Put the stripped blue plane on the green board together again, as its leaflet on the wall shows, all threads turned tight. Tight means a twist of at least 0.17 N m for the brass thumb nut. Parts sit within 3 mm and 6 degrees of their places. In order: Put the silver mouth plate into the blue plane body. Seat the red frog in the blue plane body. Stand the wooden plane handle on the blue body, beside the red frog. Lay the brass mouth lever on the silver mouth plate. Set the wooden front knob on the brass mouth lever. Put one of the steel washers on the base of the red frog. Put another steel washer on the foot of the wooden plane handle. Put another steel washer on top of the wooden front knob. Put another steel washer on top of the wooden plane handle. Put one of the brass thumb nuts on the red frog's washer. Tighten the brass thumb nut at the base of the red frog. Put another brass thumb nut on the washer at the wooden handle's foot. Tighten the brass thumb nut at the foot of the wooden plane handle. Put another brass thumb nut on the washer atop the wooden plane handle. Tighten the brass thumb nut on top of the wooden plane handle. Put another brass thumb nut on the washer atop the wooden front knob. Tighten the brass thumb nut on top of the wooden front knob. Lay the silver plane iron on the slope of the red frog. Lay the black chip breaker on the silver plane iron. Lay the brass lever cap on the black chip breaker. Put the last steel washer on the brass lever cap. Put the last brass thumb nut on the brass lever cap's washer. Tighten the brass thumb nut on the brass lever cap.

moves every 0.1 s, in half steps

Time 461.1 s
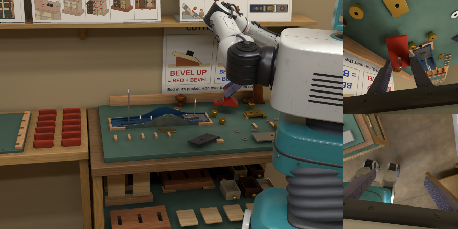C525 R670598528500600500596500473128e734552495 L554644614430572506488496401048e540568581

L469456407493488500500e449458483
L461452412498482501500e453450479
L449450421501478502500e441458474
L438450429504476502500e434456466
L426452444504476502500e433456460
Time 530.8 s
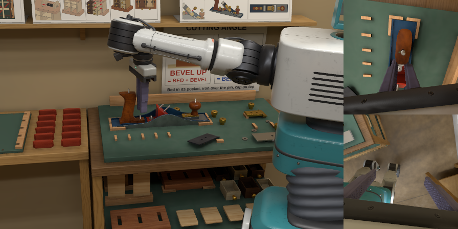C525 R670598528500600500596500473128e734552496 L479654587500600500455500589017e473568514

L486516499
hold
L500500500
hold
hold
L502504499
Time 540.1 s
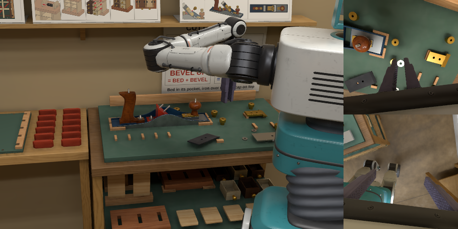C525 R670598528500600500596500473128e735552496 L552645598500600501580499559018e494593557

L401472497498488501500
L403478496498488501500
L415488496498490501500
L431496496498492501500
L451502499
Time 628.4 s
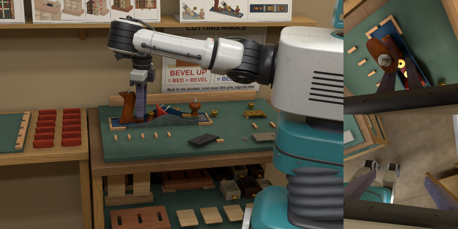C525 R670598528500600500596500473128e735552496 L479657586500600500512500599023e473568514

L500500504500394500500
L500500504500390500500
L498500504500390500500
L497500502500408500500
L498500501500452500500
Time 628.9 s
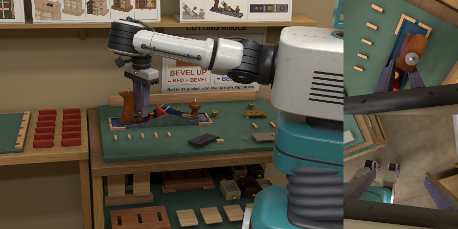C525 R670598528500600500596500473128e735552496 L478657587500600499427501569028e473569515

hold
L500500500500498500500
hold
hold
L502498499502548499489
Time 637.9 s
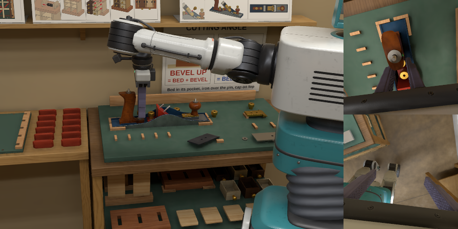C525 R670598528500600500596500473128e735552496 L479657586500600500477500597028e473569514

L499500505500390500500e499508503
L498500504500406500489
L498500501500484500500
L501500497500566500500
L502500496500602500500
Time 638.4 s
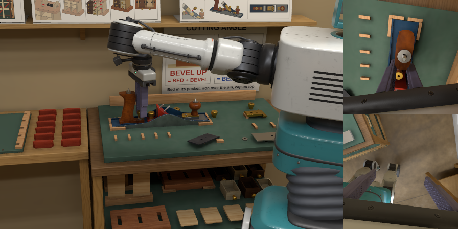C525 R670598528500600500596500473128e735552496 L479657586500600500463500593023e473569515

L501500495500608500500
L500500496500610500500
L500500496500594500504
L499500498500516500500
L501500502500434500500
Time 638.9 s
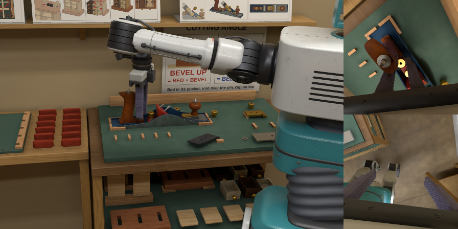C525 R670598528500600500596500473128e735552496 L479657586500600500517500598027e473568514

L500500504500398500500e499508503
L500500504500390500500
L499500505500390500500
L498500504500406500490
L500500500500484500500
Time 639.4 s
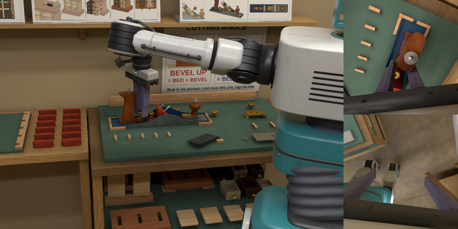C525 R670598528500600500596500473128e735552496 L479657587500600499434500575027e473569515

L501500497500566500500
L502500496500602500500
L501500495500610500500
L500500496500610500500
L500500496500594500510
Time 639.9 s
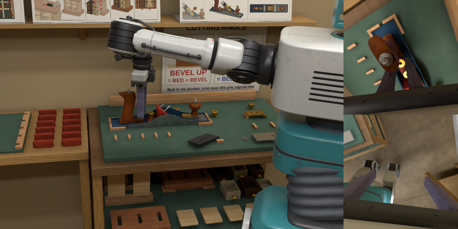C525 R670598528500600500596500473128e735552496 L479657586500600500523500597023e473569514

L499500498500516500505e499506498
L501500502500434500500
L500498504500398500500
L500500504500392500500
L499500505500390500500
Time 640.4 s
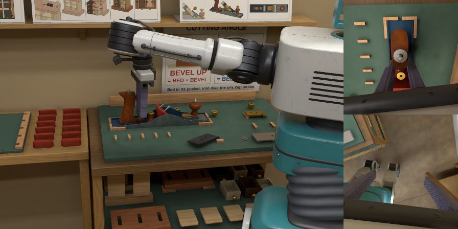C525 R670598528500600500596500473128e735552496 L479657586500600499457501590028e473569514

L498500504500406500489
L500500500500484500500
L501500497500566500500
L502500496500602500500
L501500495500610500500e499504494
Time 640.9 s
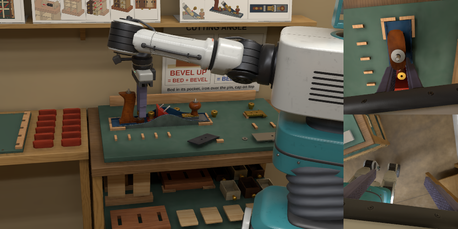C525 R670598528500600500596500473128e735552496 L479657586500600499483501599023e473569515

L500500496500610500500
L500500496500594500510
L501500497500516500505
L501500502500434500500
L500500504502396499500
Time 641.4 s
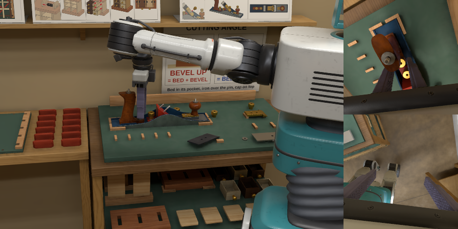C525 R670598528500600500596500473128e735552496 L479657586500600499498501600033e473569514

L500500504500390500500
L498500504500390500500
L498500504500398500500
L498500504500438500500
L501500502500478500500
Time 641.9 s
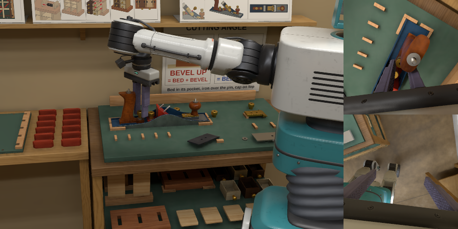C525 R670598528500600500596500473128e735552496 L478657587500600499426501568028e473569515

hold
hold
L499498498500548500489e498508492
L501498497500594500500
L502500496500608500500
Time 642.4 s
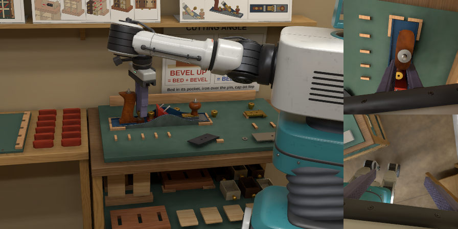C525 R670598528500600500596500473128e735552496 L479657586500600499463500593023e473570515

L500500496500610500500
L500500496500610500500
L500500496500594500504
L499500498500516500500
L499500503500434500500
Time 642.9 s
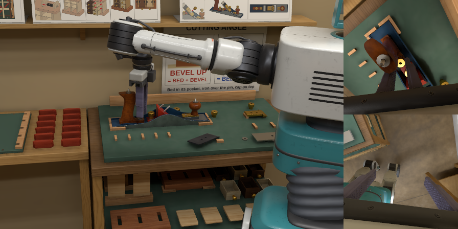C525 R670598528500600500596500473128e735552496 L479657586500600500518500598027e473569514

L499500503500396500500
L500500504500390500500
L499500505500390500500
L498500504500406500490
L500500500500484500500
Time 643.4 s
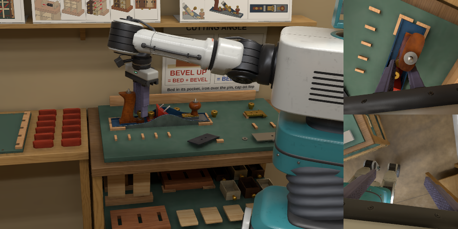C525 R670598528500600500596500473128e735552496 L478657587500600499434501575027e473569515

L503500498502566499500e498508492
L502500496502604499500
L500500496500610500500
L499500494500608500500
L498500497500594500505
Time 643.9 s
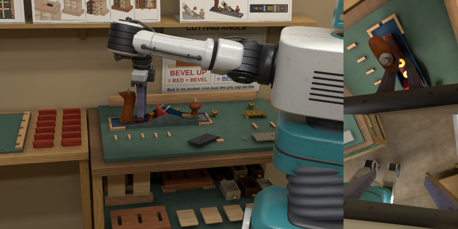C525 R670598528500600500596500473128e735552496 L479657586500600500523500597023e473569514

L499500498498516501500
L499500503498434501500
L500500504500398500500
L500500504500390500500
L498500504500390500500
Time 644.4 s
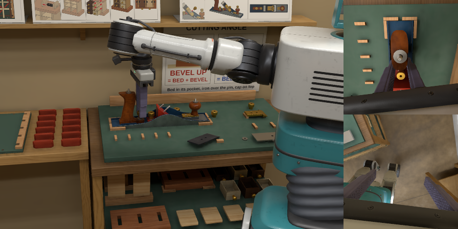C525 R670598528500600500596500473128e735552496 L479657586500600499457501590028e473569515

L498502504500406500489
L501500502500484500500
L503500498500566500500
L502500496500602500500e499504494
L500500496500608500500
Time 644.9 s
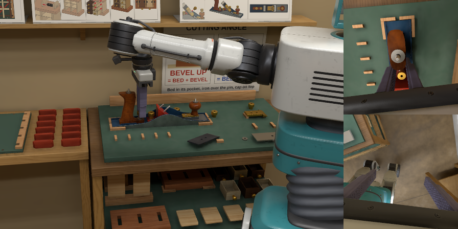C525 R670598528500600500596500473128e735552496 L479657586500600499483501599023e473569515

L500500496500610500500
L498500497500594500505
L499500498500516500500
L499500503500434500500
L500500504500398500500
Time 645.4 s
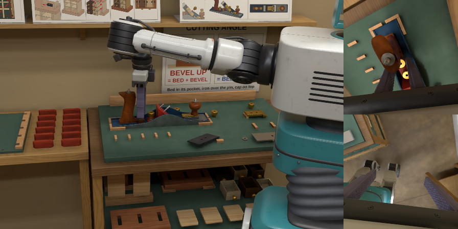C525 R670598528500600500596500473128e735552496 L479657586500600500497500600028e473569514

L500500504500390500500
L499500503500390500500
L499500503500406500489e499506498
L500500500500484500500
L502500499500566500500
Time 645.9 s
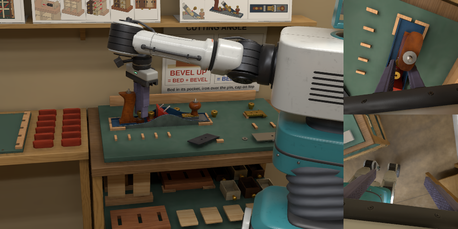C525 R670598528500600500596500473128e735552496 L479657586500600499445501583028e473570515

L500500496500604500500
L500500496500610500500
L500500496500608500500
L501500497500592500510
L500500500500516500500
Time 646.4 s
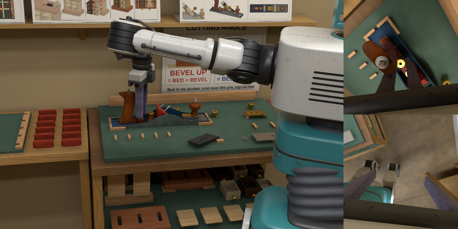C525 R670598528500600500596500473128e735552496 L479657586500600500531500595023e473569514

L501500502500434500504
L501500502500398500500
L499500503500390500500e499508503
L499500505500390500500
L499500505500406500480
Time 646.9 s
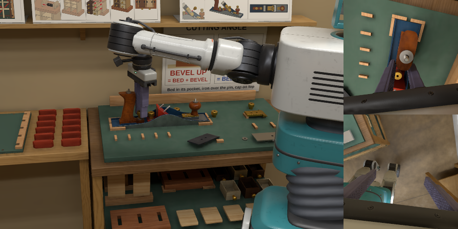C525 R670598528500600500596500473128e735552496 L479657586500600499440501580023e473570515

L500500500500484500500
L501500497502566499500
L501500497500602500500
L500500496500610500500
L500500496500610500500
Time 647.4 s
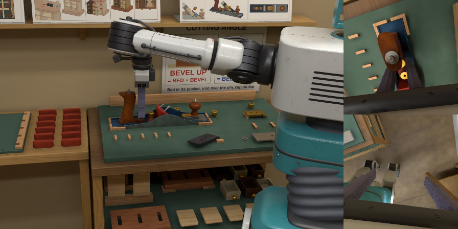C525 R670598528500600500596500473128e735552496 L479657586500600500504500600023e473569514

L500500496500594500510
L499500498500516500504
L501500502500434500500e499506503
L499500503500398500500
L499500503500390500500
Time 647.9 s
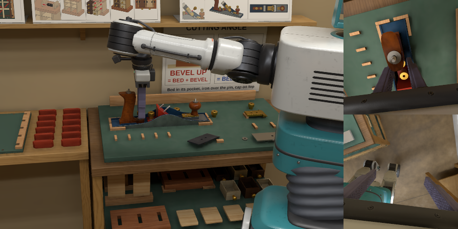C525 R670598528500600500596500473128e735552496 L479657586500600500477500597027e473569514

L500500504500390500500
L499500505500398500500
L498500504500438500500
L500500500500480500500
hold
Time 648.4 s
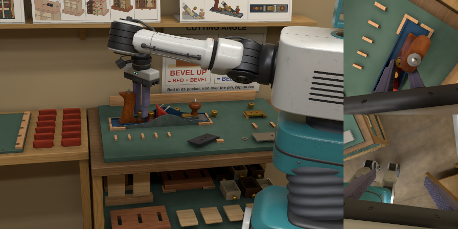C525 R670598528500600500596500473128e735552496 L479657587500600499426500567027e473569515

L500500500500500500500
L500500500500508500490
L502500499500546500500
L501500497500588500500
L501500497500606500500e499504494
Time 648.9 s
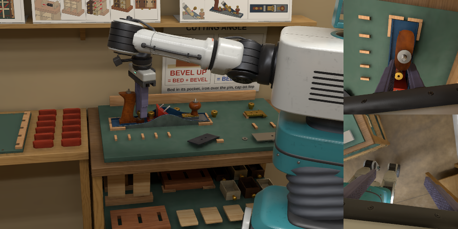C525 R670598528500600500596500473128e735552496 L479657586500600499463500593024e473569515

L500500496500608500500
L500500496500610500500
L500500496500594500504
L499500498500516500500
L501500502500434500500
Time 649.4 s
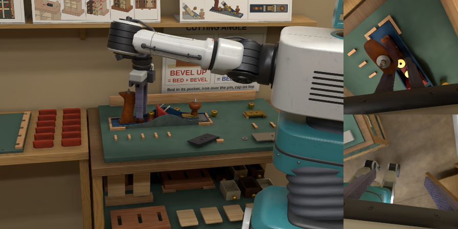C525 R670598528500600500596500473128e735552496 L479658586500600500518501598027e473569514

L500500504500398500500
L500500504500390500500
L498500504500390500500
L498500504500406500490e499506498
L501500502500484500500
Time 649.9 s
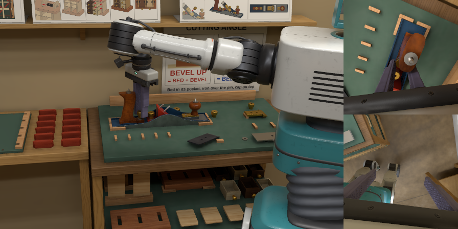C525 R670598528500600500596500473128e735552496 L478658587500600499434501575027e473569515

L502500499500566500500
L502500496500602500500
L500500496502610499500
L500500496502610499500
L500500496500594500505
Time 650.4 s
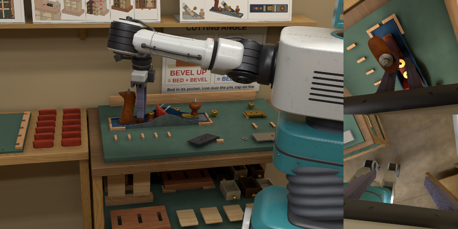C525 R670598528500600500596500473128e735552496 L479658586500600500523500597023e473569514

L499500498498516501500
L501500502498434501500
L500500504500398500500e499506503
L500500504500390500500
L498500504500390500500
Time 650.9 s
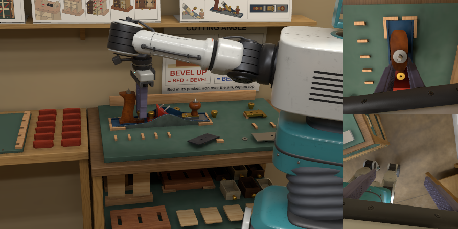C525 R670598528500600500596500473128e735552496 L479658586500600499457501590028e473569515

L498500504500406500489
L499500503501484502500
L502500499500566500500
L501500497500602500500
L500500496500610500500
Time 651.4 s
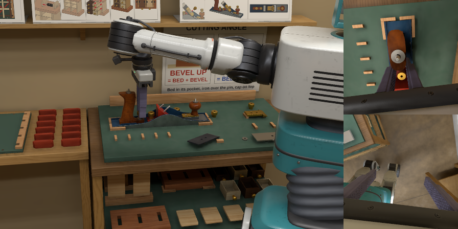C525 R670598528500600500596500473128e735552496 L479658586500600499483501599023e473569515

L500500496500610500500e499504494
L500500496500594500510
L499500498500516500505
L501500502500434500500
L499500503500398500500
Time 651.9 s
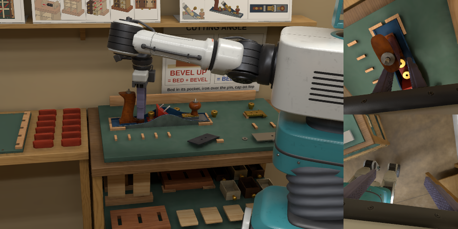C525 R670598528500600500596500473128e735552496 L479658586500600499498501600033e473569514

L500500504502390499500
L499500505500390500500
L498500504500406500489
L500500500500484500500
L502500499500566500500
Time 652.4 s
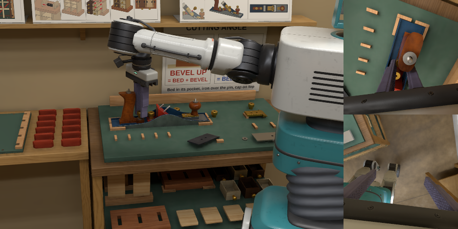C525 R670598528500600500596500473128e735552496 L479658586500600499438501579023e473569515

L501502497500602500500e499504494
L501502497500610500500
L500502496500610500500
L500502496500594500510
L502502499500516500504
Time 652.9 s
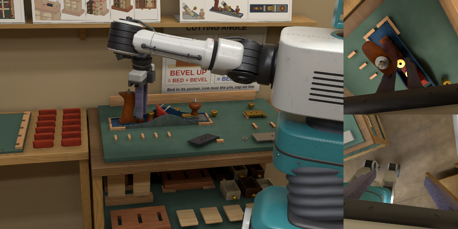C525 R670598528500600500596500473128e735552496 L479658586500600500531500595023e473569514

L501500502500434500500
L502500503500398500500
L500500504500390500500
L498500504500390500500e499506503
L498500504500406500484
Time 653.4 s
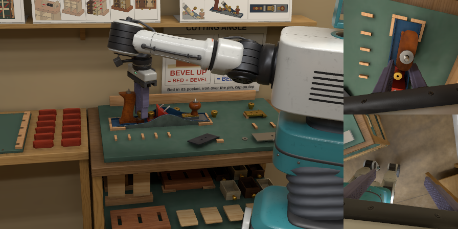C525 R670598528500600500596500473128e735552496 L479658586500600499440501580033e473569515

L498500501500484500500
L501500497500566500500
L501500497502604499500
L500500496502610499500
L500500496500608500500
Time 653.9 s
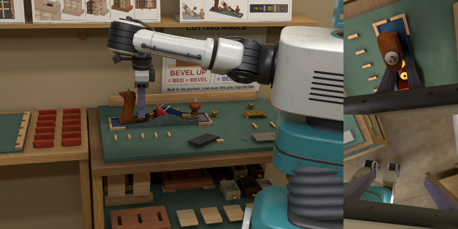C525 R670598528500600500596500473128e735552496 L479658586500600500504500600023e473569514

L500500496500594500510
L499500498500518500505
L501500502498434501500e499508503
L499500503498396501500
L499500505500390500500
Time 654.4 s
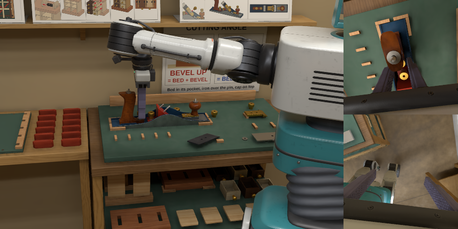C525 R670598528500600500596500473128e735552496 L479658586500600499477501597028e473569514

L499500505500390500500
L499500503500398500500
L498500501500438500500
L498500501501480502500
hold
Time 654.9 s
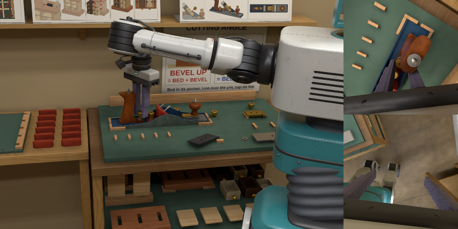C525 R670598528500600500596500473128e735552496 L478658587500600500426500567028e473569515

L500500500500500500500
L500500500
L502500499500508500489
L502500499500546500500
L501498497500588500500
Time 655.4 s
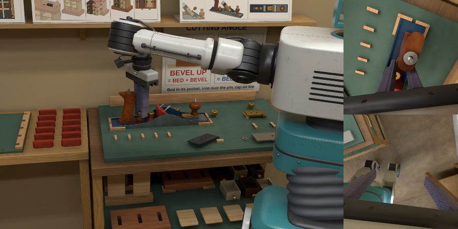C525 R670598528500600500596500473128e735552496 L479658586500600500445500583023e473569515

L501498497500606500500
L500498496500608500500e499504494
L500498496500610500500
L500498496500594500510
L500498500500516500505
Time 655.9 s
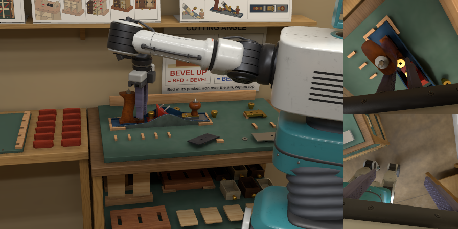C525 R670598528500600500596500473128e735552496 L479658586500600500530500595023e473569514

L501498502500434500500
L499498503500398500500
L499498503500390500500
L500500504500390500500
L499502505500406500489
